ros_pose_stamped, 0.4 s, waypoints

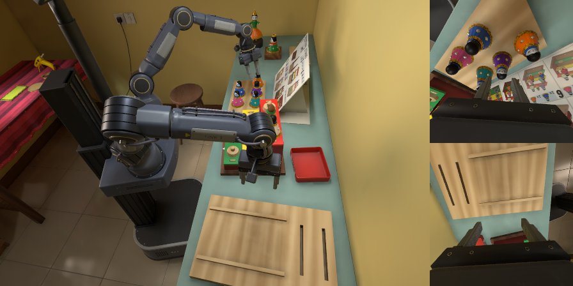R 469 -409 1022, 0 1 -100, -93 36 0, 86. L 617 312 941, 16 -31 -94, 88 47 0, 43. Base. Camera 361 -833 1670, -1 69 -72, 99 -11 -12
right_pose: {position: {x: 0.4692, y: -0.4086, z: 1.0220}, orientation: {x: -0.564, y: 0.825, z: 0.002, w: 0.002}}
right_gripper: {position: 0.0862}
left_pose: {position: {x: 0.6166, y: 0.3120, z: 0.9411}, orientation: {x: 0.508, y: 0.843, z: -0.090, w: 0.152}}
left_gripper: {position: 0.0425}
base: {forward: 0.0000, left: 0.0000, turn_left: 0.000}

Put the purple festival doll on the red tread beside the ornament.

right_pose: {position: {x: 0.4690, y: -0.4095, z: 1.0214}, orientation: {x: -0.567, y: 0.823, z: 0.001, w: 0.001}}
left_pose: {position: {x: 0.6182, y: 0.3086, z: 0.9356}, orientation: {x: 0.508, y: 0.843, z: -0.090, w: 0.152}}
